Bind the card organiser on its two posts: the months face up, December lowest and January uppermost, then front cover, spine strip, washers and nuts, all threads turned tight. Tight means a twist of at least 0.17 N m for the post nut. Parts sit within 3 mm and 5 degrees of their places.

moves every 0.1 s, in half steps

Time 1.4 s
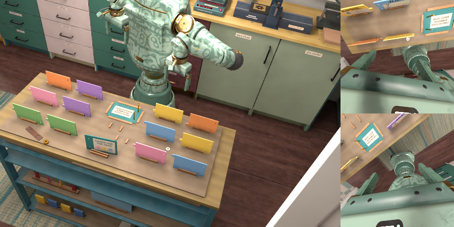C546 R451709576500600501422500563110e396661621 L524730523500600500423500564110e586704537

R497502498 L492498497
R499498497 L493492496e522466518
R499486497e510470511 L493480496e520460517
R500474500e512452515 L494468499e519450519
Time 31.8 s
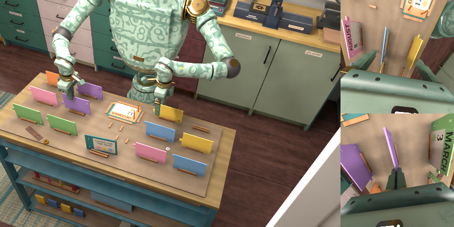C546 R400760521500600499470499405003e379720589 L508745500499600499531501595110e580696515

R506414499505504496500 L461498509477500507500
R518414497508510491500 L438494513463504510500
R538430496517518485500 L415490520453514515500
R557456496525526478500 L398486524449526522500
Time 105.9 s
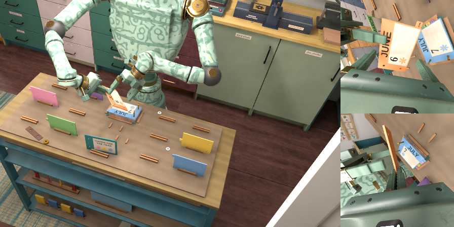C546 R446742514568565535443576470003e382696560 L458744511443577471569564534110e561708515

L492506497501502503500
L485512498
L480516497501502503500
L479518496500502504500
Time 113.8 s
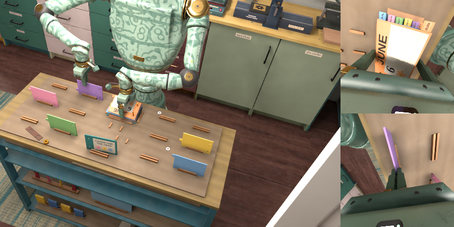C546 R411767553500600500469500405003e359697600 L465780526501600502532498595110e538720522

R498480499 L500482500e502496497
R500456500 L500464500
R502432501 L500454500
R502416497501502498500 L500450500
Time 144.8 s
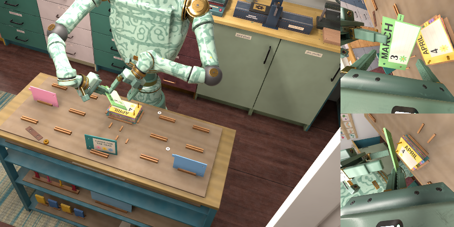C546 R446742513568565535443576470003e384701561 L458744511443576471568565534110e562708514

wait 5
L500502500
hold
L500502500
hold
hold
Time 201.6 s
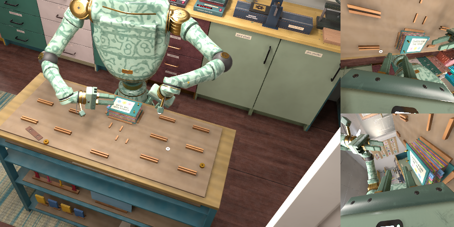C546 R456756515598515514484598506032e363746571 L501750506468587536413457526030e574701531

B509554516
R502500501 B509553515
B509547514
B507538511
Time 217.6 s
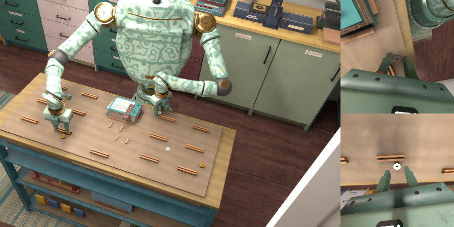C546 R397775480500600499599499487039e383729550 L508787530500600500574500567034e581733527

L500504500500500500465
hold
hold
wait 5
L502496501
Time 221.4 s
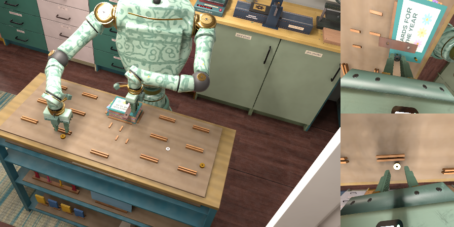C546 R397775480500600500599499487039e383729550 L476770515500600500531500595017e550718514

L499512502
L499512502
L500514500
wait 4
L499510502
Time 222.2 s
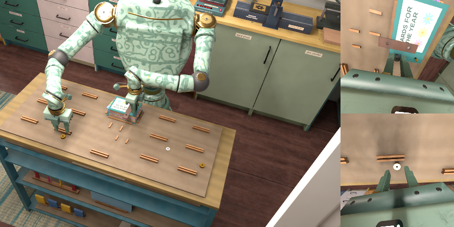C546 R397775480500600499599500487039e383729550 L476770515500600500531500595017e549718514

L499506502
L499498502
L499490502
L496488502499498502500
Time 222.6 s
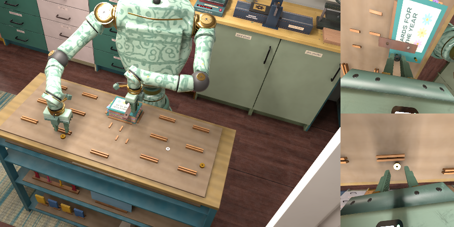C546 R397775479500600500599499487039e383729550 L476770515500600500531500595017e549717514

L493494503499496502500
L488496504500494500500
L483496504500494500500
L483498504500494500500
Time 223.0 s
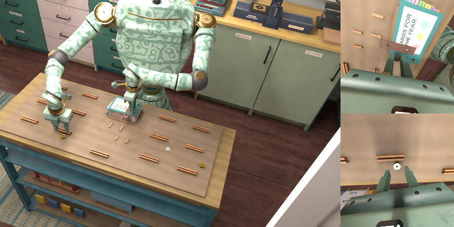C546 R397775480500600500599500487039e383729550 L474767515500600500528500596017e547715513

L489498503
L496500502500498500500
hold
L499502502
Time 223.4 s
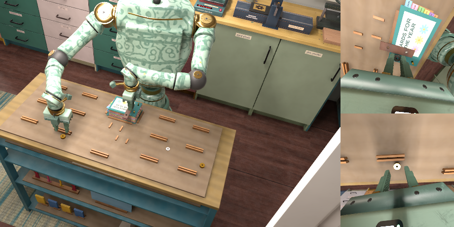C546 R397775480500600500599500487039e383729550 L472767516500600500525500597017e545715513

hold
hold
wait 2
L504504500
L508508498
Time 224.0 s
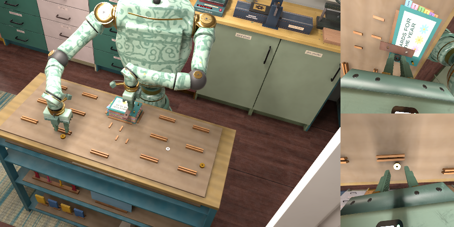C546 R397775480500600500599499487039e383729550 L473767516500600500526500597017e546715513

L514512497
L517514496
L515514498
L510512499
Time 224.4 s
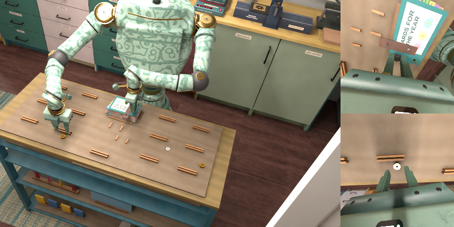C546 R397775480500600500599499487039e383729550 L476770515500600500526500597017e549716514

L504510500
L502512501e502510504
L502512501
L502512501
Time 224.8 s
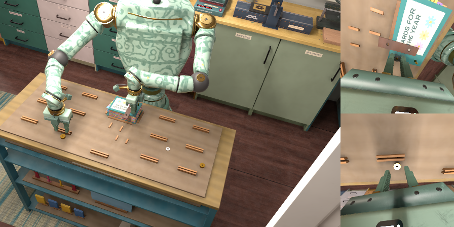C546 R397775480500600500599499487039e383729550 L476772515500600500526500597017e549719515

hold
L500506500
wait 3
L500500500
L500496500
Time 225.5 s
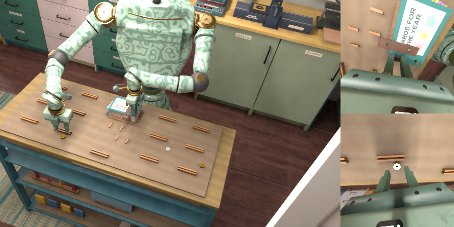C546 R397775480500600500599499487039e383729550 L476772515500600500525500597017e549719515

L502490501
L501486503
L496486502
L492490502
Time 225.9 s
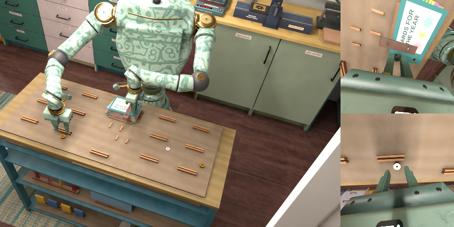C546 R397775480500600500599499487039e383729550 L476769515500600500525500597017e549717514

L486494503
L483494504
L485494505
L491496504
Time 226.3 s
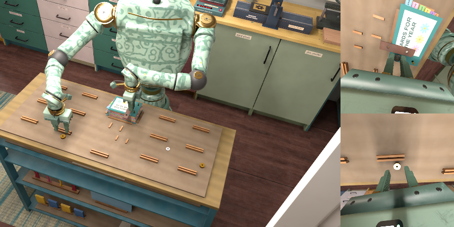C546 R397775480500600500599499487039e383729550 L473767516500600500526500597017e546715514

hold
hold
L499502502
hold
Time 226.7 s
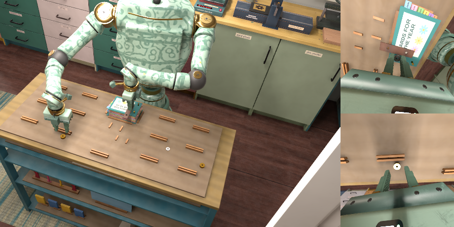C546 R397775480500600500599499487039e383729550 L472767516500600500526500597017e545715514

hold
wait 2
L506504499
L508508498
L514512497
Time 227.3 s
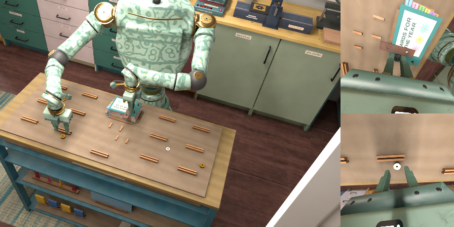C546 R397775480500600500599499487039e383729550 L473768516500600500526500597017e546715514

L518514497
L517514499
L512512500
L506510499
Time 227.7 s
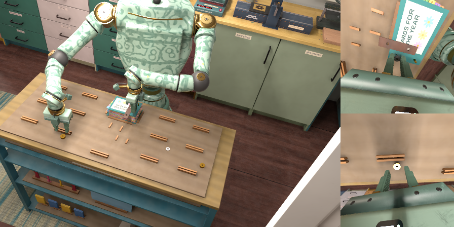C546 R397775480500600500599499487039e383729550 L476770515500600500526500597017e549717514

L501512498
L500514500
L501512503
L501508503
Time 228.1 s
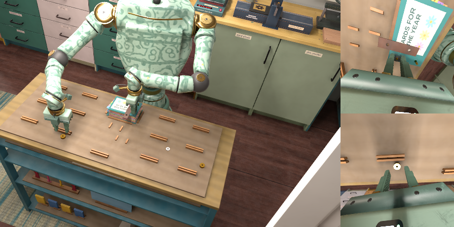C546 R397775480500600500599499487039e383729550 L476772515500600500525501597017e549718514

hold
L502506501
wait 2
L502502501
L502496501
L502488501
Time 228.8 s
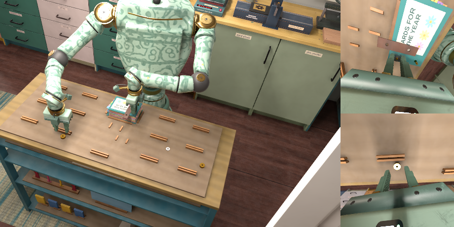C546 R397775479501600500599499487039e383729550 L476772515500600500526500597017e550718514

L499484502
L496488502
L492492502
L486492503
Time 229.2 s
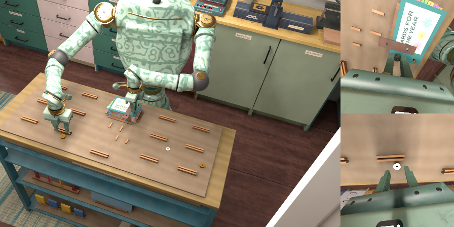C546 R397775480500600500599499487039e383729550 L475769515500600500525500597017e549716514

L482492506e483496501
L485494505
L491498504
hold
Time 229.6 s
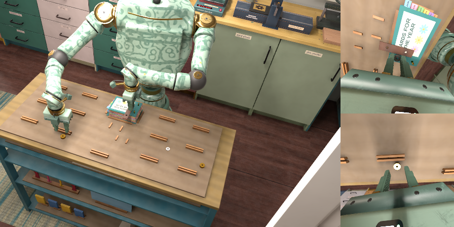C546 R397775480500600499599499487039e383729550 L472767516500600500526500597017e545715514

L499500502
hold
hold
L500502500
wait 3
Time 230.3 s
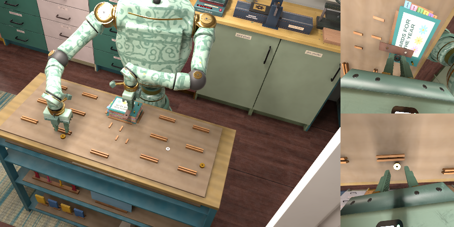C546 R397775480500600500599499487039e383729550 L472767516500600500526500597017e545715514

L504504500
L510508499
L517512496
L519514496
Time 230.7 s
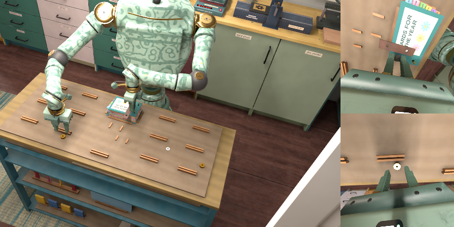C546 R397775480500600500599499487039e383729550 L474768515500600500525500597017e547716514

L517514496
L511512497
L506510499
L503512499
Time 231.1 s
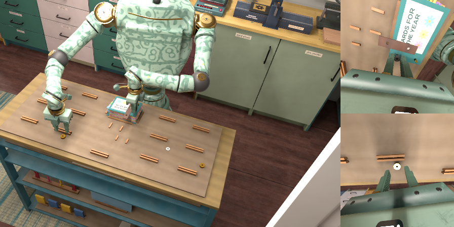C546 R397775480500600500599499487039e383729550 L476770515500600500526500597017e550718514

L502514501
L502518501
L502520501
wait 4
L502516501
L502510501
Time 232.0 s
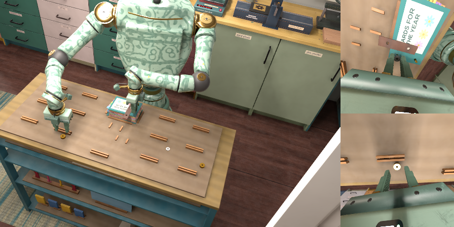C546 R397775480500600499599499487039e383729550 L476770515499600499526501597017e550718514

L502504501
L500496500
L497492501
L491492504
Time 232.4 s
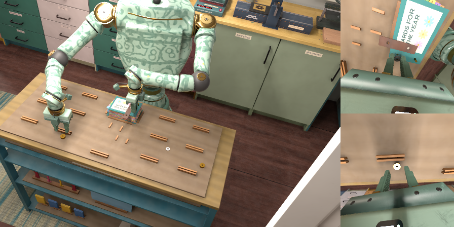C546 R397775479500600500599499487039e383729550 L476769515500600500526500597017e550717514

L485494505
L483494504
L485494505500498500500
L491496504
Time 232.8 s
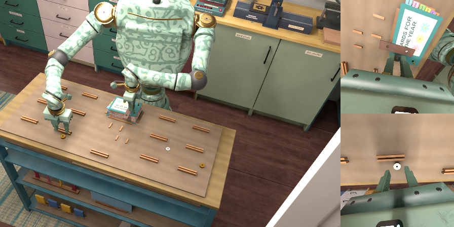C546 R397775480500600500599500487039e383729550 L473767516500600500525500597017e546715514

L496500502
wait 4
L500502500
hold
hold
R512500507 L500494500
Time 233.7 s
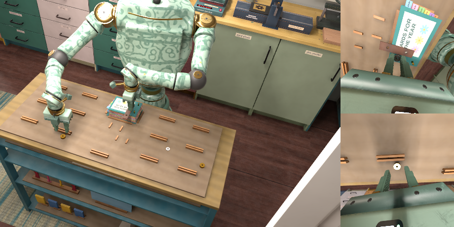C546 R397775480500600500599499487039e383729550 L472767516500600500525500597017e546715514

R527498514500502500500 L504488500
R547494527500504500500 L520482494
R567490540500504500500 L541480483
R589484551500506500500 L570484468e568492493
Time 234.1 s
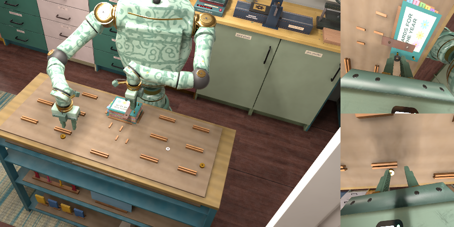C546 R407774485500600499599500485039e382730552 L477763514500600499525501597017e550712512

R607482559500508500503 L595488458e591498498
R621480566500508500500 L616490450
R627478572500508500500 L625488444500500500500
R632478575501508498500e529494461 L627488445
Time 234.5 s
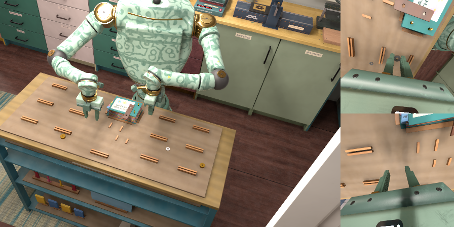C546 R432769499499600499598500479042e382729550 L500760503499600500525501597017e573711513

R632478575501508498500e542494448 L620490448500500500500
R624480570501508498500e549488441 L601492455
R614482566501508498500e557484439 L582494464
R595484555503506499500e558482444 L549496479
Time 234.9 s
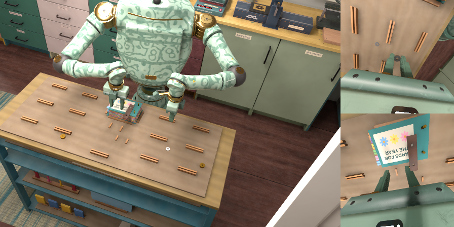C546 R459764515500600499596500473042e393727539 L523758492499600500525500597017e591710520

R576488545501504498500 L522500490
R554492531501504498500
R532496517 L500502500
R514500508
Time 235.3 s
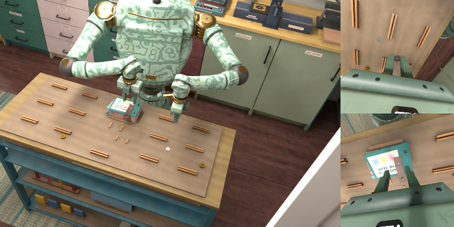C546 R471762522500600499595500470042e402725532 L526758491499600500525500597017e593709521

R504502505
hold
hold
hold
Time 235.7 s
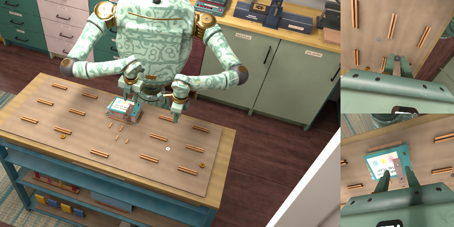C546 R472762523500600500595500470042e402725532 L526758491499600500525500597017e593709521

R500512500
R502526501
R502538501
R502546501
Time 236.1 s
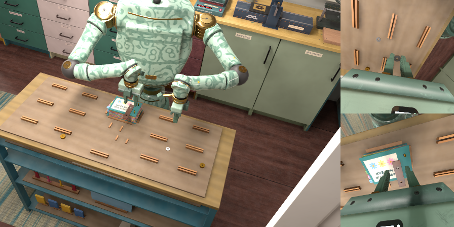C546 R472767523500600500595500470042e403729534 L526758491499600500525500597017e593709521

R502540501500498500500e504532519
R502526501e503524514
R502516501
R500510500
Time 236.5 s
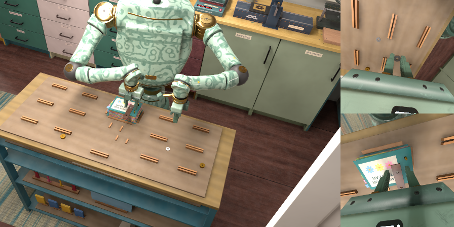C546 R472773523500600500596500471042e404735537 L526758491499600500525500597017e593709521

hold
hold
hold
R499504502
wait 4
R500504500500500500477
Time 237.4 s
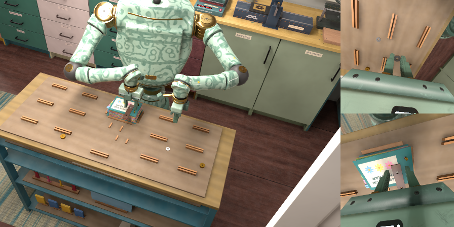C546 R472774523500600500596500471042e403735538 L526758491499600500525500597017e593709521

hold
hold
R502504501
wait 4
R502496501
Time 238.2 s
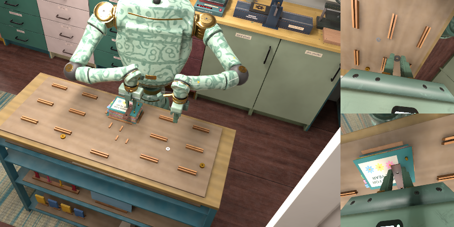C546 R472774523500600500596500471024e403735538 L526758491499600500525500597017e593709521

R502482501
R510466504
R524454510
R548462521500502500500
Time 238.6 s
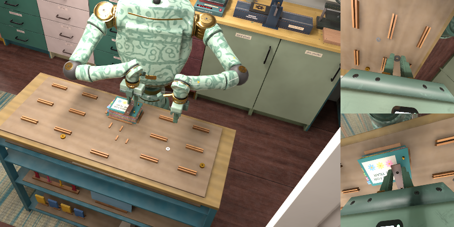C546 R475766524500600500596500471024e405729532 L526758491499600500525500597017e593709521

R571484530
R568502531e567498476
R544512520
R520512510
